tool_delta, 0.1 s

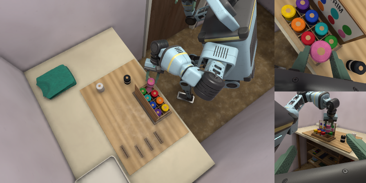R 317 808 873, -26 -2 -96, -92 -28 26, 110. L 97 885 384, -13 86 -50, -97 0 24, 44. Base. Camera 1051, 1 94 33, 100 -1 0

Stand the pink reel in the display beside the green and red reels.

R500500500 L498499505500500500490 B500500500
